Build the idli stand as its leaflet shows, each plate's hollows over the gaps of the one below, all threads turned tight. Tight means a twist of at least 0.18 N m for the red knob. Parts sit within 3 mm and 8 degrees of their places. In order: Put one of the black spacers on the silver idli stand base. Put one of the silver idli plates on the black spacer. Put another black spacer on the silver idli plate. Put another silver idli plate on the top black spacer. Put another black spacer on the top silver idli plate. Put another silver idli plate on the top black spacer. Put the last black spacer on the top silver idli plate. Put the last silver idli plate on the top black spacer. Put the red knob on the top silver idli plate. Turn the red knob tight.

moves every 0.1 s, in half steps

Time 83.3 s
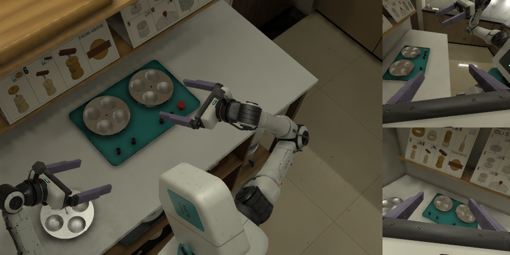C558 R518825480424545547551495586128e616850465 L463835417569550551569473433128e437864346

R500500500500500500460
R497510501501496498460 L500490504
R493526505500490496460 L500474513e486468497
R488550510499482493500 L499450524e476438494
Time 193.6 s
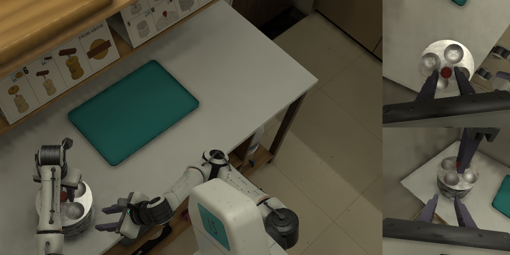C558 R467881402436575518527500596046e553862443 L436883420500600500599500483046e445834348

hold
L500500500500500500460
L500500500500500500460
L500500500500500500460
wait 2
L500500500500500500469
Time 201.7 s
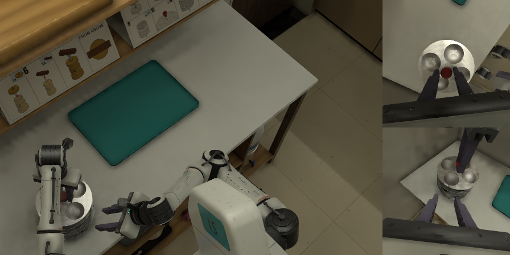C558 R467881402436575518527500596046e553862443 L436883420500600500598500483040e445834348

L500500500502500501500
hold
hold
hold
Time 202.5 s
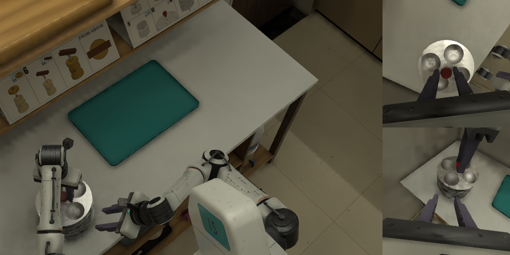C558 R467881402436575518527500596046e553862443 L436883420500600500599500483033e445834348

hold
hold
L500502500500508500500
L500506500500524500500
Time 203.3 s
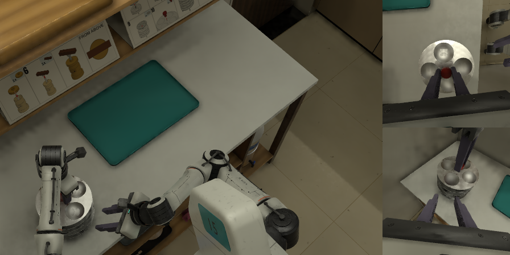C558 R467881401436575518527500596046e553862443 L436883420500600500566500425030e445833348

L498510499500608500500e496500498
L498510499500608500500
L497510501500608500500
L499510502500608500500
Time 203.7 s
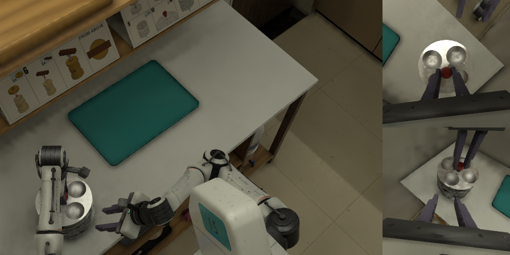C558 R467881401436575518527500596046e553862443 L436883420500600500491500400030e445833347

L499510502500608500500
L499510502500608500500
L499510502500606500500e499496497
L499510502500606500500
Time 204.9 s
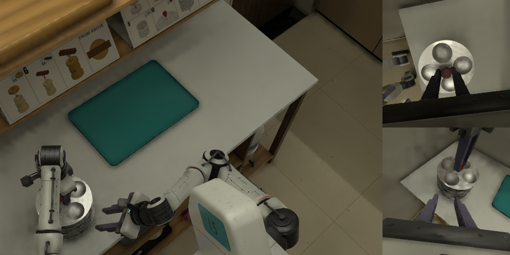C558 R467881401436575518527500596046e553862443 L436883420500600500442500581030e445832347

L501510503500608500500e499500497
L501510503500608500500e499498497
L502510501500608500500e498502499
L502510501500608500500e497504496
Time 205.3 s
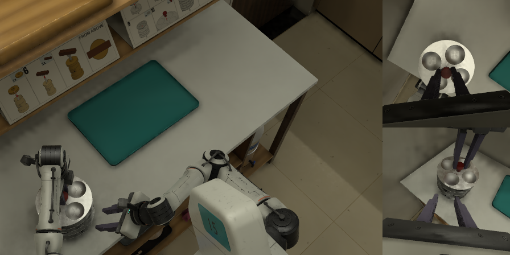C558 R467881402436575518527500596046e553862443 L435883420500600500519500598030e445831347

L502510501500608500500e497502496
L502510501500608500500
L502510501500608500500
L500510500500608500500
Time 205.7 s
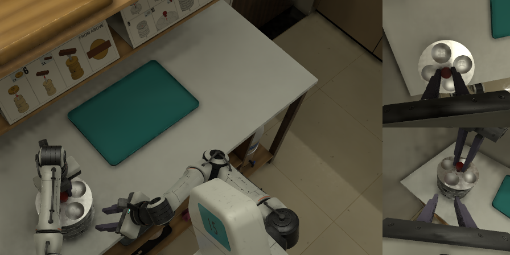C558 R467881401436575518527500596046e553862443 L436883420500600500584500554030e445831347

L500510500500584500500
L500510500500542500500
hold
hold
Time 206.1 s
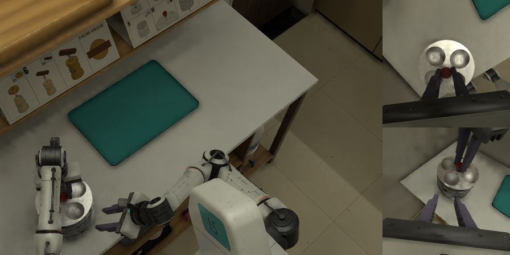C558 R467881401436575518527500596046e553862443 L436883420500600501596500528030e445832347

L500510500498500499510
hold
L500510500500500500500
hold
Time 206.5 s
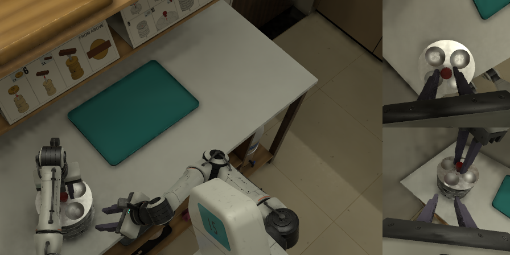C558 R467881402436575518527500596046e553862443 L436885420500600500596500528040e445832347

L500500500500498500500
L500494500500484500500
L500492500500464500500
L500494500500434500500e501492498
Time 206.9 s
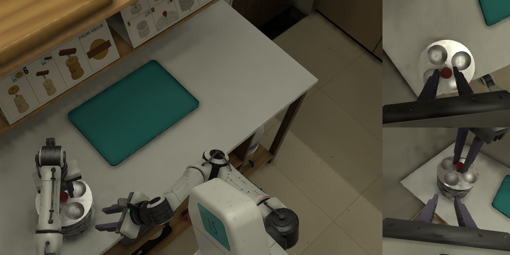C558 R467881402436575518527500596046e553862443 L436884420500600500588500547040e445832347

L502498501500408500500
L500500500500396500500
L500500500500394500500
L500500500500394500500e500498500
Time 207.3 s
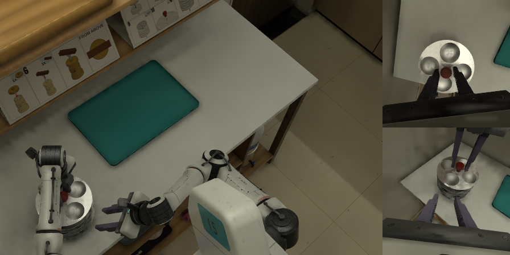C558 R467881402436575518527500596046e553862443 L436884420500600500530500595040e445832347

L500500500500394500500
L500500500500392500500
L500502500500392500500
L500500500500394500500e500498496
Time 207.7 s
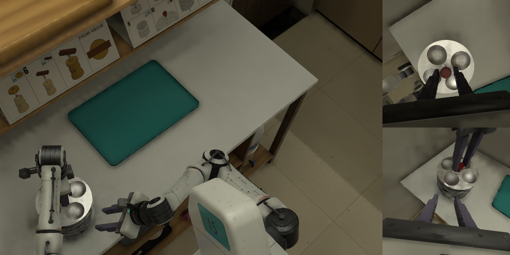C558 R467881402436575518527500596046e553862443 L436884420500600500451500587040e445832347

L500500500500394500500
L500500500500394500500
L502500501500394500500
L500500500500394500500e500498500
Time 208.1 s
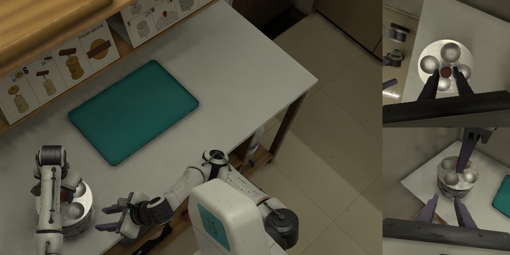C558 R467881402436575518527500596046e553862443 L436883420500600500403500525040e445832347

L500500500500394500500
L500500500500394500500
L500502500500394500500
L500500500500392500500e500502496
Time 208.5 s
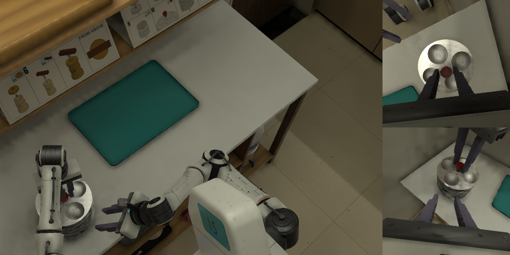C558 R467881402436575518527500596046e553862443 L436884420500600500415500447040e445833348

L500500500500392500500
L500498500500394500500
L500500500500394500500e500500496
L500500500502394501500
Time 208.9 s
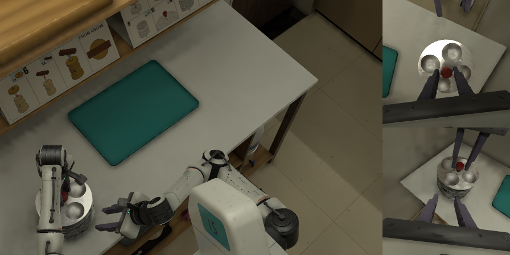C558 R467881402436575518527500596046e553862443 L436884420499600500481500402040e445833348

L500500500502394501500
L501500498501394498500
L500500500501394498500e499498502
L500500500500394500500
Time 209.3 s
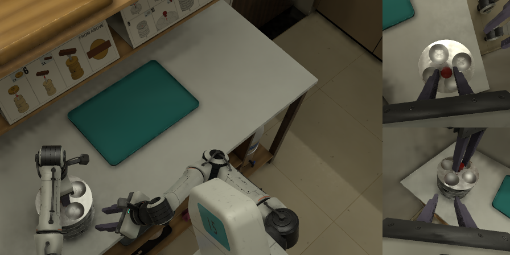C558 R467881402436575518527500596046e553862443 L436883420500600500558500418040e445833347

L500500500500394500500
L500502500500394500500
L500500500500400500500e501500503
L500500500500438500500
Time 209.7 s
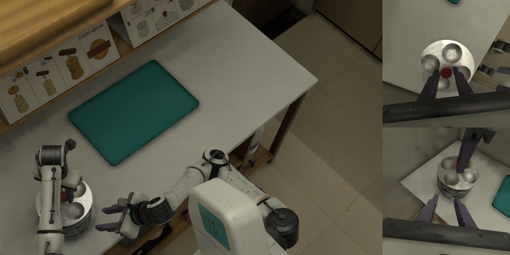C558 R467881402436575518527500596046e553862443 L436883420500600500598500479040e445834348

hold
hold
L500500500500500500500
hold
L500500500500500500460
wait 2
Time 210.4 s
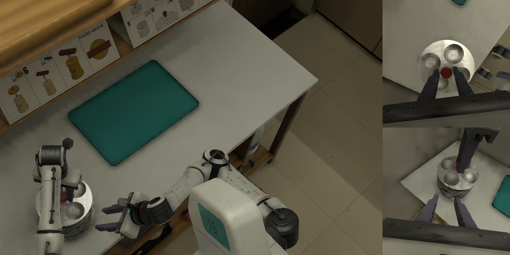C558 R467881402436575518527500596046e553862443 L436883420500600500599500483040e445834348

hold
hold
hold
L500502500500502500500
L500506500500516500500
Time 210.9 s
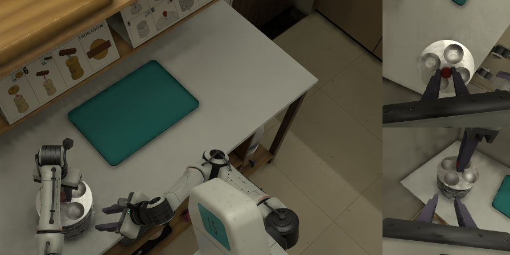C558 R467881402436575518527500596046e553862443 L436883420500600500598500482030e445834348

L500508500500536500500
L500510500500566500500
L500510500500594500500
L500510500500606500500e497496494
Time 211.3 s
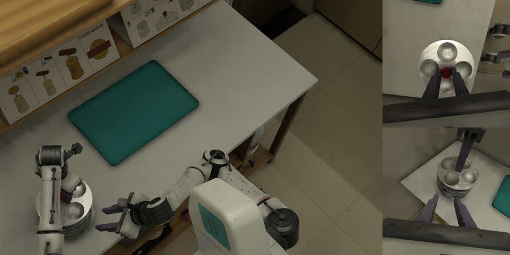C558 R467881401436575518527500596046e553862443 L436883420500600500580500440030e445834348

L500510500500606500500
L500510500500606500500
L500510500500608500500
L499510502500608500500
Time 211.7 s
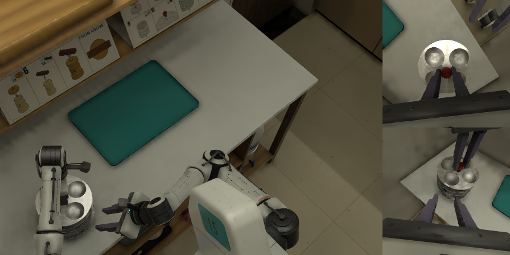C558 R467881401436575518527500596046e553862443 L436883420500600500512500401030e445833347

L499510502500608500500
L499510502500608500500e498500495
L499510502500608500500e498496499
L499510502500608500500e498498499
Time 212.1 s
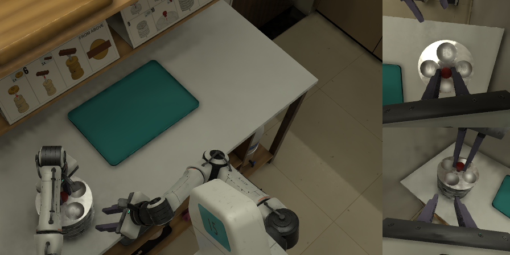C558 R467881401436575518527500596046e553862443 L436884420500600500436500423030e445832347

L499510502500608500500
L499510502500608500500
L499510502500608500500
L499510502500608500500
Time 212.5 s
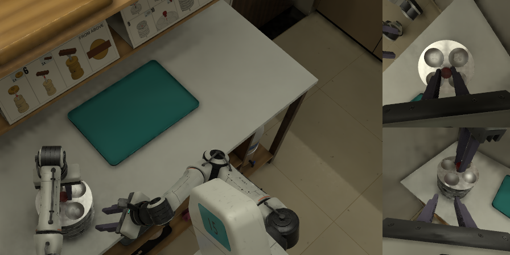C558 R467881401436575518527500596046e553862443 L436884420500600500400500493030e445832347

L499510502500608500500
L501510503500608500500e500496500
L501510503500608500500
L501510503500608500500
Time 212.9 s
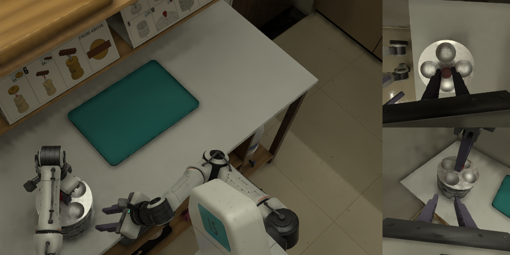C558 R467881401436575518527500596046e553862443 L436884420500600500426500568030e445832347

L501510503500608500500
L501510503500608500500
L502510501500608500500e498498499
L502510501500608500500e497498496
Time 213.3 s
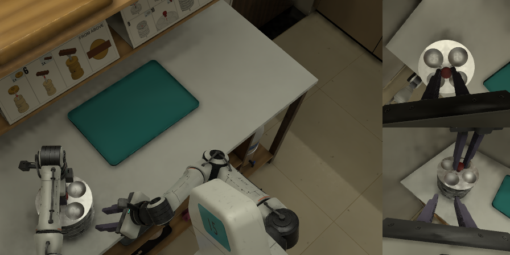C558 R467881401436575518527500596046e553862443 L436884420500600500498500600030e445831347

L502510501500608500500e498502499
L502510501500608500500e498504499
L502510501500608500500e498504499
L500510500500608500500e497502496
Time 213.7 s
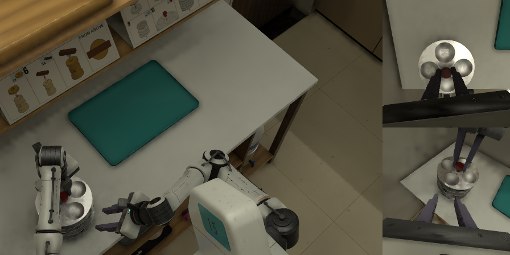C558 R467881401436575518527500596046e553862443 L436884420500600500571500570030e445831347

L500510500500602500500
L500510500498564499500
hold
L500510500500504500500
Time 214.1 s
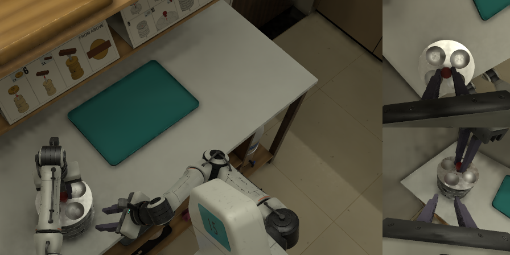C558 R467881401436575518527500596046e553862443 L436884420500600500596500529030e445831347

hold
hold
L500510500498500499510
hold
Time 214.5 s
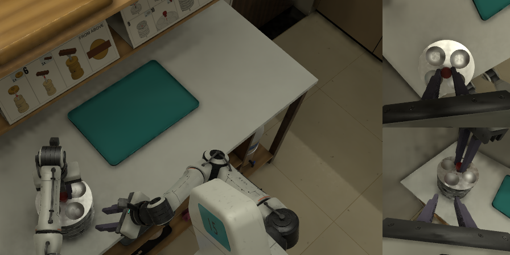C558 R467881401436575518527500596046e553862443 L436884420500600500596500529030e445831347

hold
hold
hold
hold
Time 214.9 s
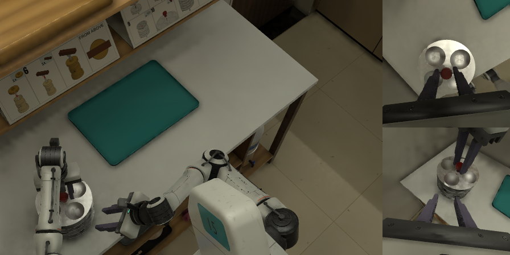C558 R467881402436575518527500596046e553862443 L436885420500600500596500529040e445832347

L500498500502498501500
L500494500502484501500
L500492500500464500500
L500494500500434500500
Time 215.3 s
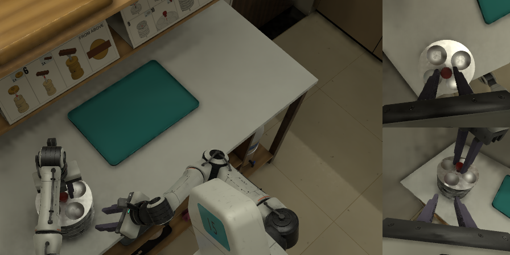C558 R467881402436575518527500596046e553862443 L436884420500600500591500542040e445831347

L502498501500408500500
L500500500500396500500e501496503
L500500500500394500500
L501500498500394500500
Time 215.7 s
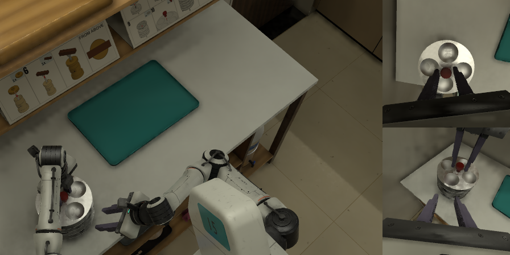C558 R467881402436575518527500596046e553862443 L436884420499600500538500592040e445831347

L501502498500394500500
L500502500500394500500e501498503
L500500500500394500500
L500498500500394500500
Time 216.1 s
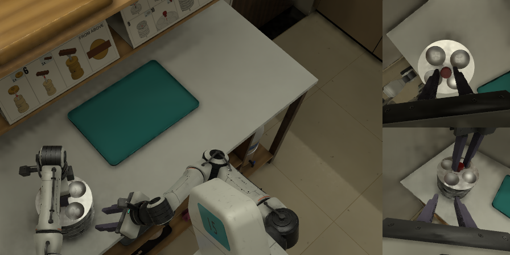C558 R467881402436575518527500596046e553862443 L436884420499600500459500591040e445831347

L500500500501394498500
L500502500500394500500e501500503
L500502500500394500500
L502500501500394500500
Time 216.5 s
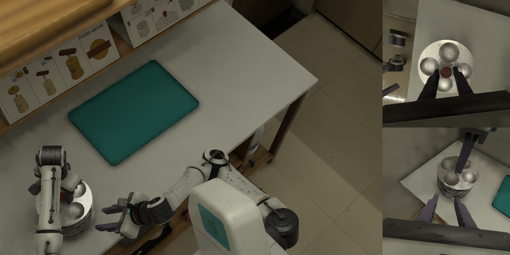C558 R467881402436575518527500596046e553862443 L436884420500600500406500534040e445832347

L500500500500394500500e501498503
L500500500500394500500
L500498500500394500500
L500500500500394500500
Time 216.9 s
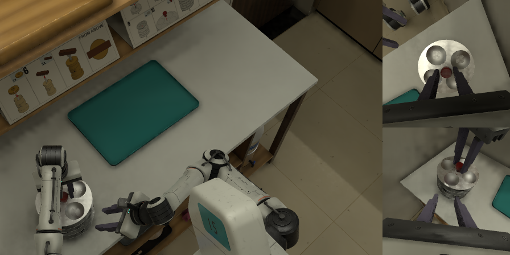C558 R467881402436575518527500596046e553862443 L436884420500600500411500455040e445832347

L500500500500394500500e500502496
L500500500500394500500
L500500500502392501500
L500500500502392501500e497500496
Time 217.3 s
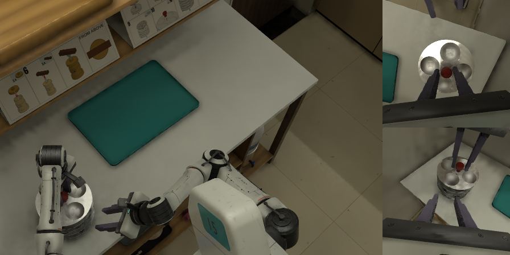C558 R467881402436575518527500596046e553862443 L436884420499600500471500404040e445833348

L498500499501394498500
L500500500501394498500
L500502500500394500500
L500500500500394500500e500498500
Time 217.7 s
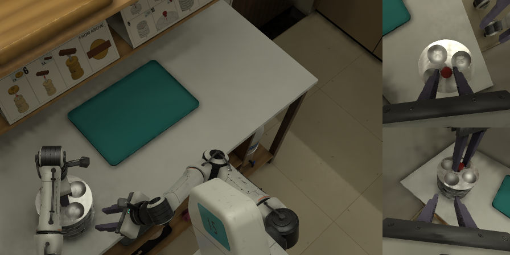C558 R467881402436575518527500596046e553862443 L436884420500600500549500413040e445834347

L500500500500394500500
L500500500500394500500
L502502501500402500500
L500500500500438500500
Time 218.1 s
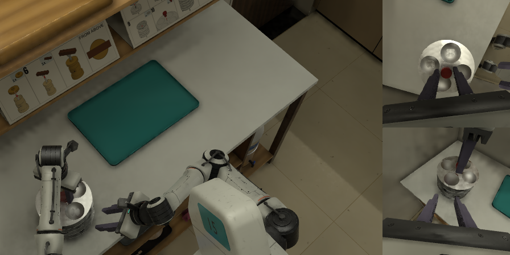C558 R467881402436575518527500596046e553862443 L436884420500600500596500473040e445834348

hold
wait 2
L500500500500500500460
hold
hold
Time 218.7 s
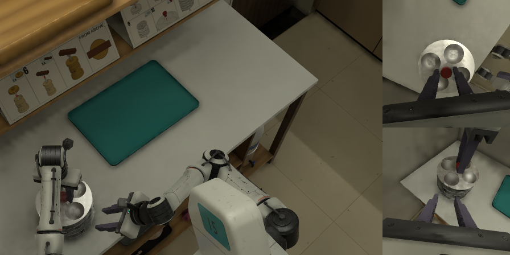C558 R467881402436575518527500596046e553862443 L436884420500600500599500483040e445834348

hold
hold
hold
L500502500500510500500
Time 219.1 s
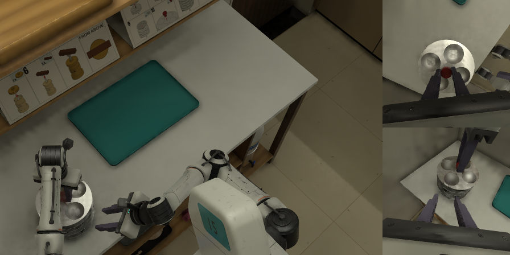C558 R467881402436575518527500596046e553862443 L436884420500600500598500482030e445834348

L500506500500524500500e498498495
L500508500500550500500
L500510500500582500500
L500510500500600500500
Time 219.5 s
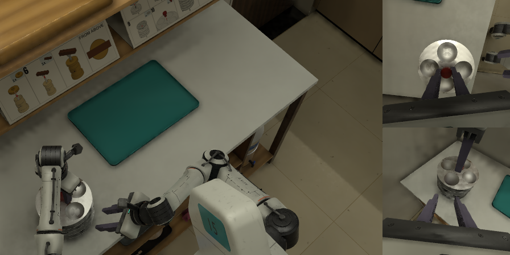C558 R467881401436575518527500596046e553862443 L436884420500600500580500439030e445834348

L500510500500606500500e497498494
L500510500500608500500
L500510500500608500500
L499510502500608500500
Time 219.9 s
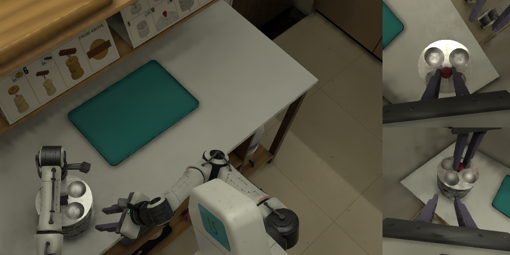C558 R467881401436575518527500596046e553862443 L436884420500600500511500401030e445833347

L499510502500608500500
L499510502500608500500e498500495
L499510502500608500500e498496499
L499510502500608500500e498498499
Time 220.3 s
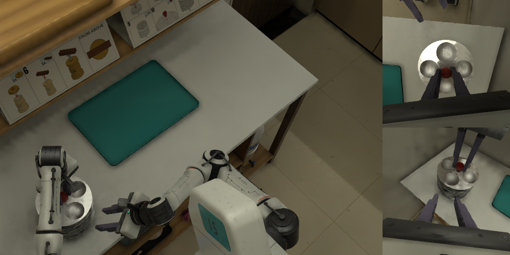C558 R467881401436575518527500596046e553862443 L436884420500600500436500424030e445832347

L499510502500608500500
L499510502500608500500
L499510502500608500500
L499510502500608500500
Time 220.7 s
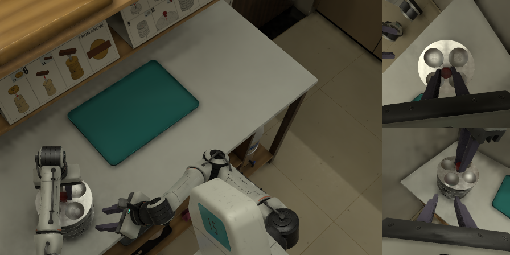C558 R467881401436575518527500596046e553862443 L436884420500600500400500494030e445832347

L499510502500606500500
L499510502500606500500e499498497
L499510502500608500500e499496497
L499510502500608500500e499500497
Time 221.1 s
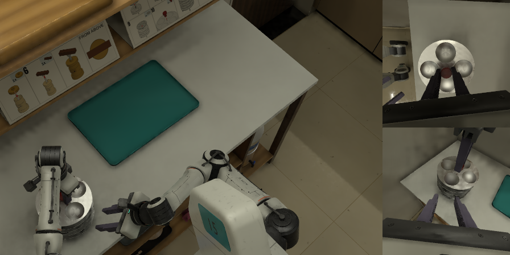C558 R467881401436575518527500596046e553862443 L436884420500600500427500568030e445832347

L499510502500608500500
L500510500500608500500
L500510500500608500500
L502510501500608500500
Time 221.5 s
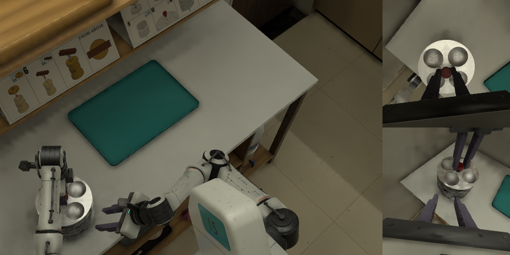C558 R467881402436575518527500596046e553862443 L436884420500600500499500600030e445832347

L502510501500608500500e498500495
L500510500500608500500e497498496
L500510500500608500500e497502496
L500510500500608500500e498504499
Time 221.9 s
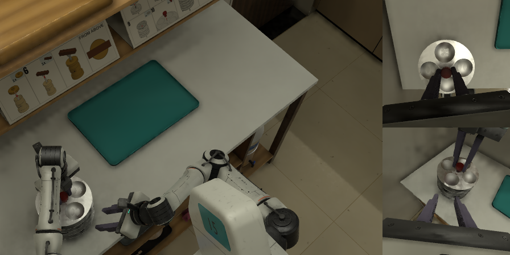C558 R467881401436575518527500596046e553862443 L436884420500600500572500570030e445831347

L500510500500608500500e498504499
L500510500500584500500
L500510500500540500500
hold
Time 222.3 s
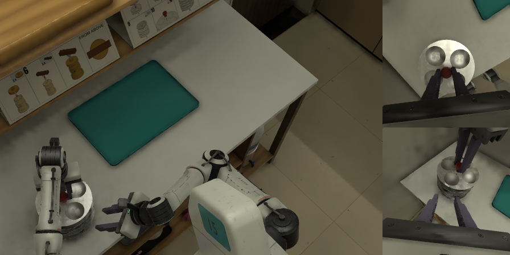C558 R467881401436575518527500596046e553862443 L436884420500600500596500529030e445831347

hold
L500510500500500500510
hold
hold
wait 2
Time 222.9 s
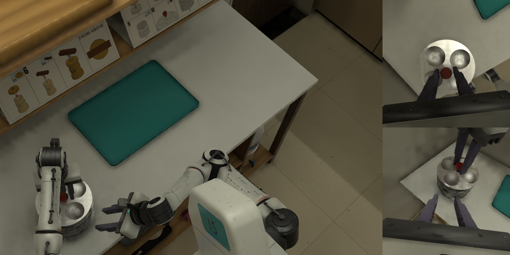C558 R467881402436575518527500596046e553862443 L436885420500600500596500529040e445832347

L500498500
L500498500500498500500
L500496500500484500500
L500492500500464500500
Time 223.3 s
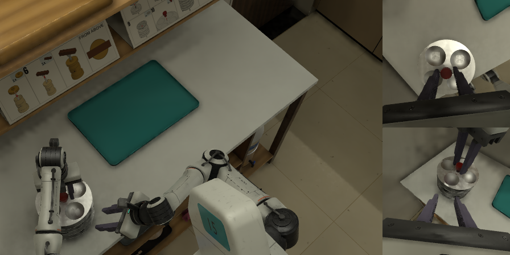C558 R467881402436575518527500596046e553862443 L436885420500600500594500534040e445832347

L500492500500434500500
L500498500500408500500
L500502500500396500500e500498500
L500502500500394500500
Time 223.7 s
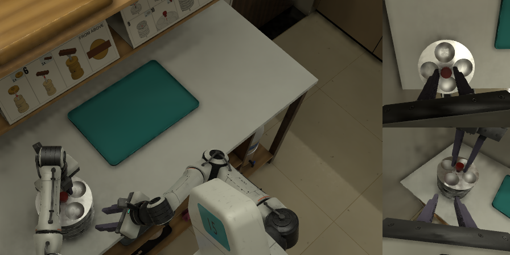C558 R467881402436575518527500596046e553862443 L436884420500600500556500583040e445831347

L500498500500394500500
L500500500500392500500
L500502500500392500500e500498500
L500502500500394500500
